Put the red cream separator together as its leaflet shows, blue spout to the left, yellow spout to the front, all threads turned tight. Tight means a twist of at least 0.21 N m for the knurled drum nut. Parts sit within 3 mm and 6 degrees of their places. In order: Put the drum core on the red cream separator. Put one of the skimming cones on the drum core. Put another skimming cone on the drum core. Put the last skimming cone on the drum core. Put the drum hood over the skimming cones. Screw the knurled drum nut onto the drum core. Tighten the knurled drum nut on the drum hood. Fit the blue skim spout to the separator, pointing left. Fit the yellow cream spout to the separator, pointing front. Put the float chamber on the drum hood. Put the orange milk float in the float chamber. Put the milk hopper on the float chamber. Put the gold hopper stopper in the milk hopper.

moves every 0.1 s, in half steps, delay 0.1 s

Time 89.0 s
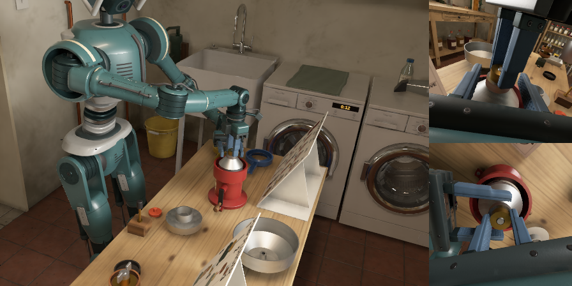C528 R529683579500600500546500411030e477614526 L529683578511510401401500489060e477661689

hold
hold
hold
hold
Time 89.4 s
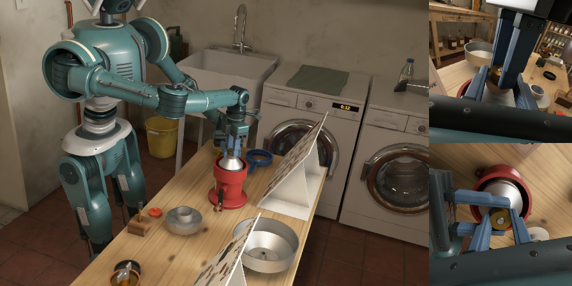C528 R529683579500600500546500411030e477614526 L529683578511510401401500489039e477661689

hold
hold
R500506500500530500500
R500506500500560500500
R502506499501576502500
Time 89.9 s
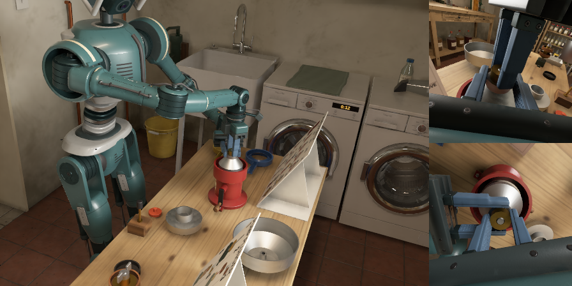C528 R529683579501600500527500404031e477615526 L529683578511510401401500489039e477661689

R500504500501574502500
R500504500500548500500
R500504500500520500500
hold
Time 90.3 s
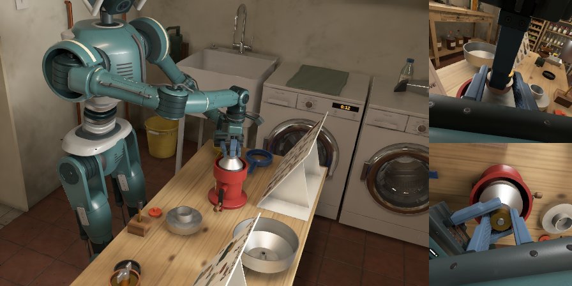C528 R529683579501600500493500400031e477615526 L529683578510510401401500490039e477661689

hold
R499504498501502502510 L500500500500498500521
R499504498501502502507
hold
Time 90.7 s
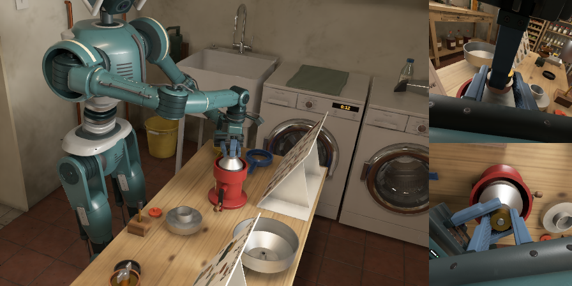C528 R529683579500600501492501400031e477615526 L528683578511510401401500489048e477661689

hold
hold
hold
R500504500
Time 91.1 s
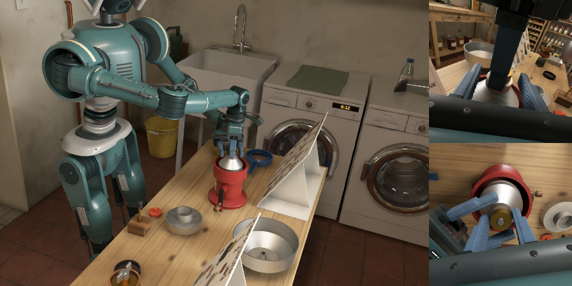C528 R529683579500600501491501400038e477615526 L528683578511510401401500489060e477661689

hold
R500500500 L501500504
R499486498 L499498518
R500472500500498500500 L497494535
R500464500 L494492551
R500468503 L492488557
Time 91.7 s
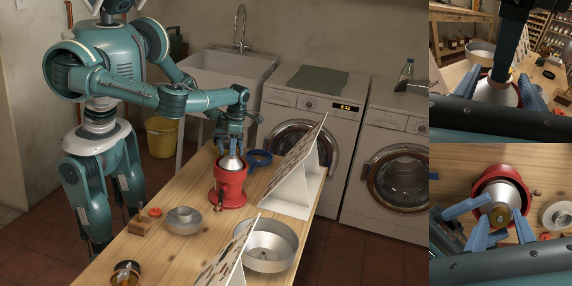C528 R529680579500600501492501400038e477613526 L528682583511510401401500489060e474659694

R500482500 L494490551
L497494535
L499498518
hold
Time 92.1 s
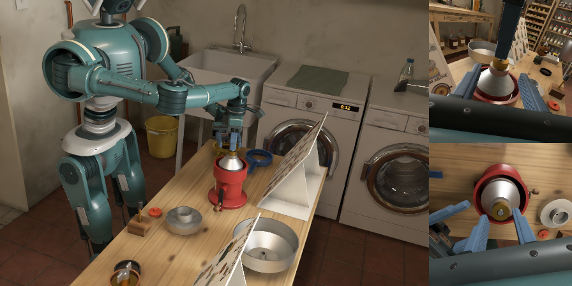C528 R529676579500600501492501400038e477611525 L527680593511510401401500489060e471656700

hold
R500500500
R497502500500500500540 L501500502501500502460
R484510492499498496540 L505498509507500502460
R466520486501494492540 L508498517516500500460
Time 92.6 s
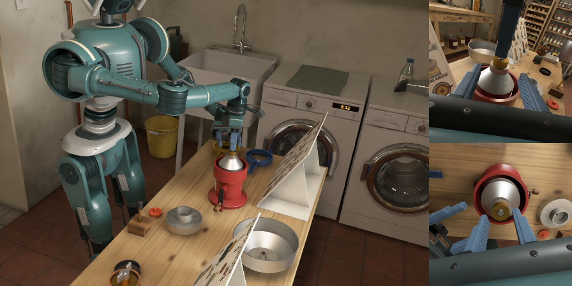C528 R529677579500600501492501400044e477612524 L527680593511511401401499489054e472654701

R446530477501490489540 L511498527524502501465
R432540469502488486532 L515498539531502504500
R428546460502488483500 L518498545537500504500
R428548455503486482500 L516500546539498504500
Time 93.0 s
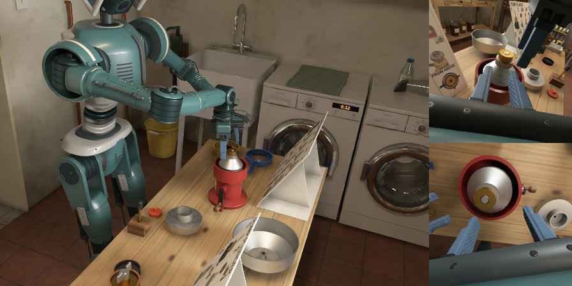C528 R516684573510600502500502400080e471614508 L530679600510530405401500490018e479640708

R432548447501486482500 L516502543537494504500
R438548442501486482500 L517504540532488505500
R445548437502486483500 L517504535527480504500
R451548432503484482500 L515504529522472505500
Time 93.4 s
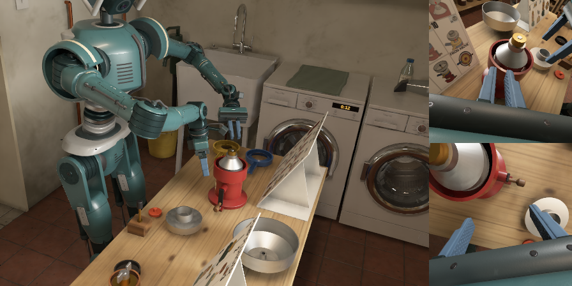C528 R502694562523597504511502401090e459618492 L534680609515553416401500483015e483625712

R457548427502484480500 L514504524521468507500
R465546423501486482500 L514506524518468506500
R472542423500488484500 L514506527517466509500
R478536431502490486500e428502458 L514508527517466509500
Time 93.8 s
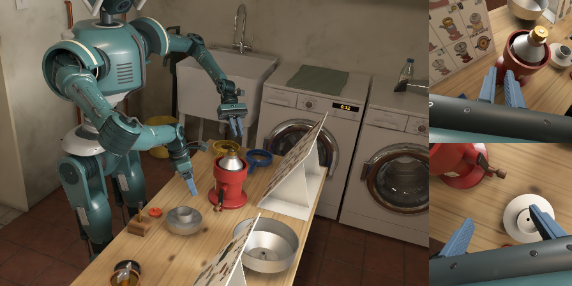C528 R493704546535593509522501402090e442622479 L537681614529565430408500461015e484620713

R485528446501492489500 L514506527517466509500
R491520463499494493500 L513506526516466510500
R495510481 L512510528517466512500
L511508527516468513500
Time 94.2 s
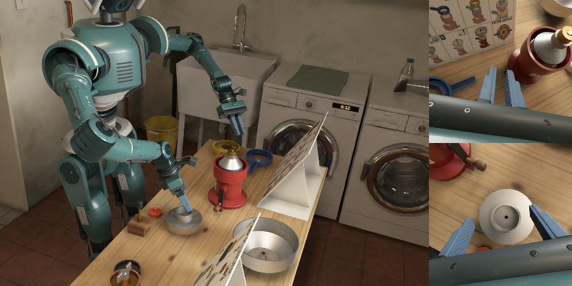C528 R490709536541590511528500404090e434622474 L539682620540575447420500440015e484621713

R500500500500500500500 L510508525516468513500
L510508525514468514500
L509510524512466516500
L507512525510466513500
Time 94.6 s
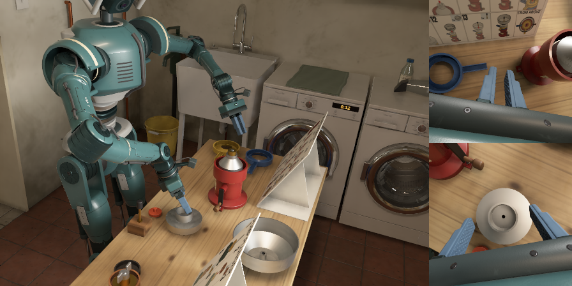C528 R490709536541590511528499404090e433622474 L541684626542584466437500422015e486624710

L510512525506464508500
L510512525502462503500
L510512525500462500500
L510512525500462500500
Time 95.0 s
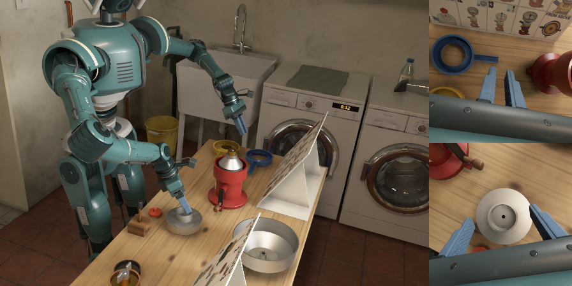C528 R490709536541590511528499404090e433622474 L544686631545587481460500408015e487627709

L510514525500462500500
L510514525500462500500
L510516525503462500500
L510516525503462500500
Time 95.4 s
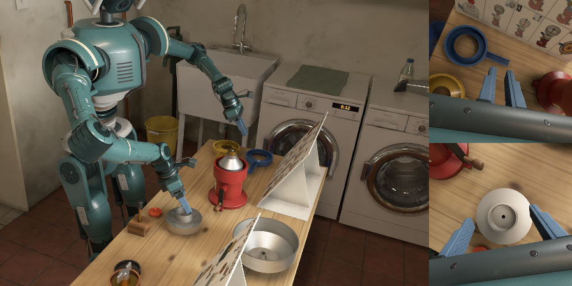C528 R490709536541590511528499404090e433622474 L546689637549587494487500401015e487631707

L509518524500462500500
L507518522500462500500
L507520522500462500500
L507520522500462500500
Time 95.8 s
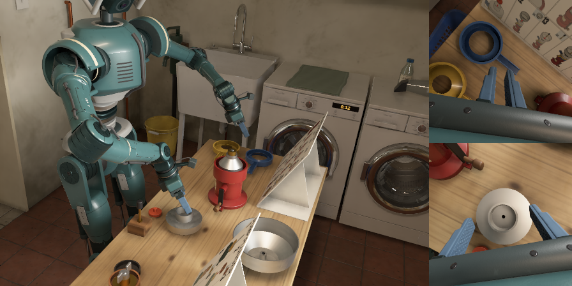C528 R490709536541590511528499404090e433622474 L547693642549587508516500401015e488635703

L506522523500462500500
L506522523502462499500
L506522523502462499500
L506522521500462500500
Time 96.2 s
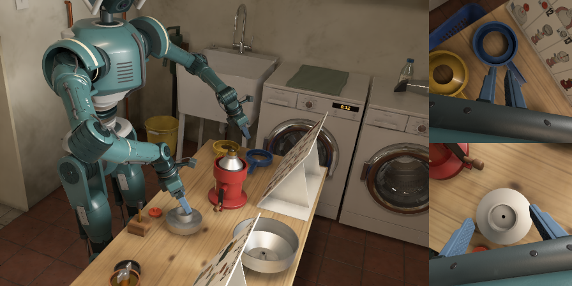C528 R490709536541590511528499404090e433622474 L549698647545587521543500410015e489640700

L506524521500462500500e508516481
L505524522500464500500
L505524522500462500500
L503524520500462500500
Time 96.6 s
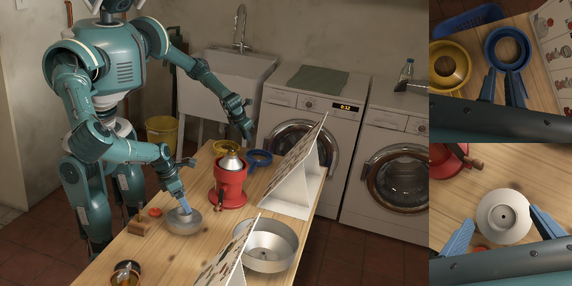C528 R490709536541590511528499404090e433622474 L550703652537587533566500425015e490644695

L503524520501462502500
L503524520501462502500e511510478
L503522520500462500500e516500482
L503522520500462500500e518496484
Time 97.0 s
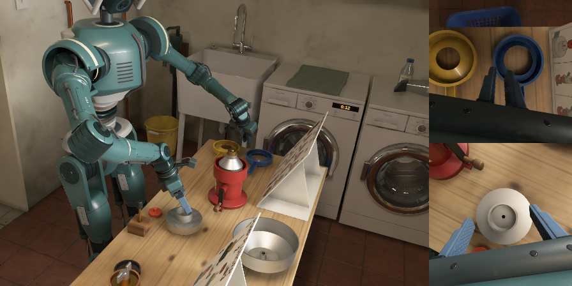C528 R490709536541590511528499404090e433622474 L551708656526587542585501447015e492647691

L502522519500464500500e516496485
L502520516500468500500e512500483
L502514512500478500500
L503508508500486500500
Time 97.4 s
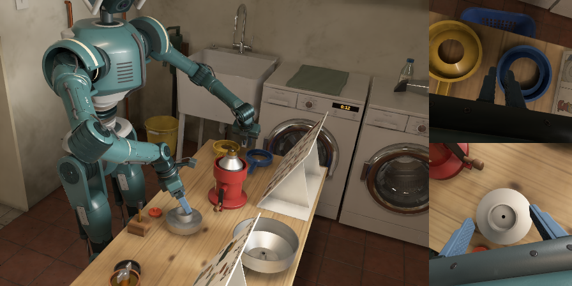C528 R490709535541590511528499404090e433622474 L551712660515587547595501469015e495646687

L501506504500490500500
L500506503500492500500
hold
hold
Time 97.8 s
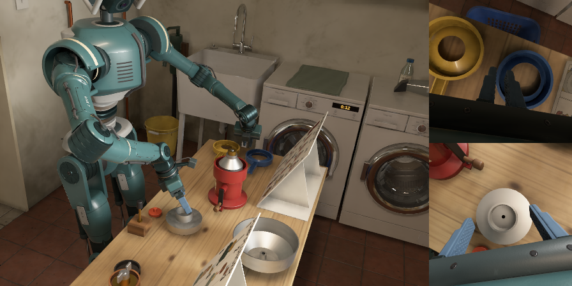C528 R490709536541590511528499404090e433622474 L551714661511587548597501476015e495647686

hold
hold
L501524502
L501548502
L500554500
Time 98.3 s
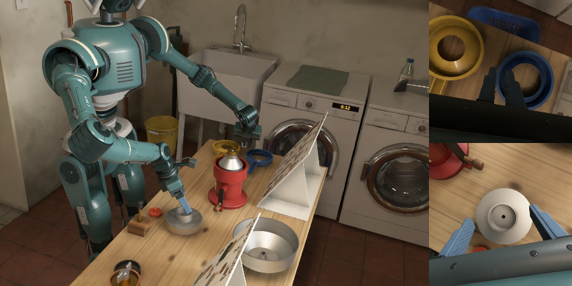C528 R490709536541590511528499404090e433622474 L551717661511587548597501476015e494649685

L500544500
L500526500
L500510500
hold
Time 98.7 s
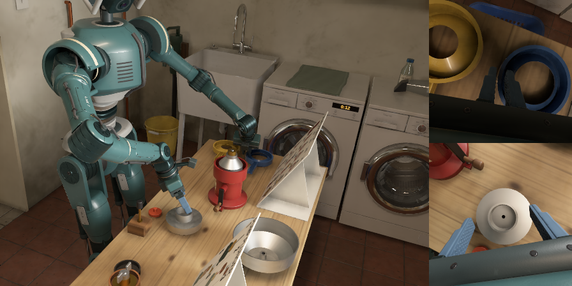C528 R490709536541590511528499404090e433622474 L551725661511587548597501476015e494651682

hold
L500502500500498500485
hold
hold
hold
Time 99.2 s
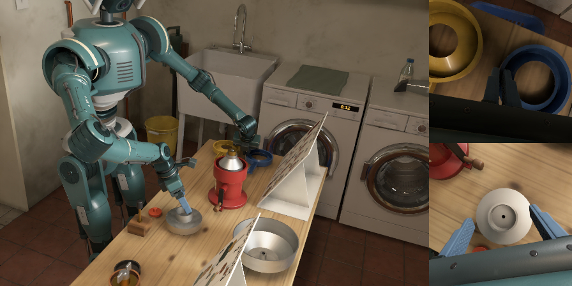C528 R490709536541590511528499404090e433622474 L551725661511587549597501477006e494651682

hold
hold
L500476497502504499500
L501454492502510499500
L503448485499522498500
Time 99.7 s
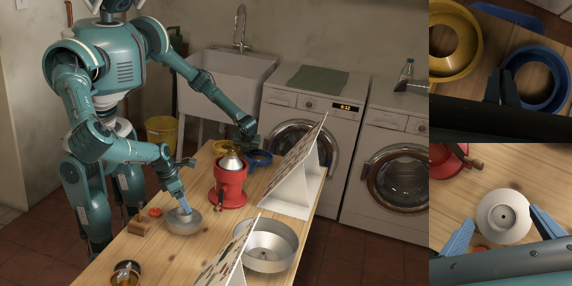C528 R490709536541590511528499404090e433622474 L551722661512586549597500475005e494650684

L503456478500532500500
L502458473500538500500
L503458472500540500500
L503460472500538500500
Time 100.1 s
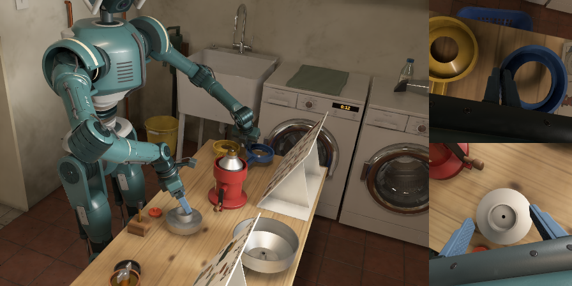C528 R490709536541590511528500404090e433622474 L552712656524587544588500452005e494645689

L502460470500538500500
L500460472500538500500
L500460472500538500500
L502460470500538500500
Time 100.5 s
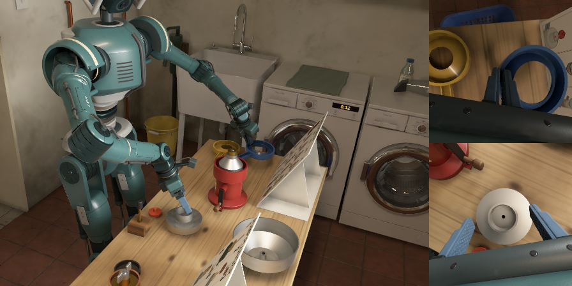C528 R490709536541590511528499404090e433622474 L552704650535587536571501429005e495641693

L501460469497538500500
L499460470499538498500
L499460470500540500500
L499460470500540500500
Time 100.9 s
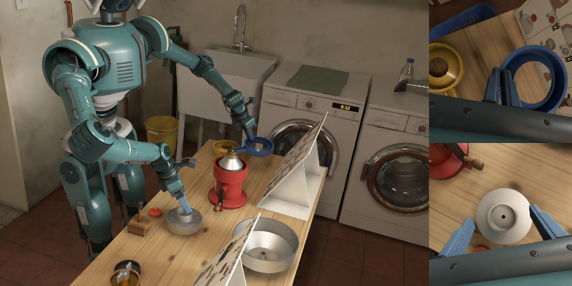C528 R490709536541590511528499404090e433622474 L552695643544586525548501412005e495637696

L501460469500538500500
L501460469500538500500
L498460468498538501500
L498458471499538498500
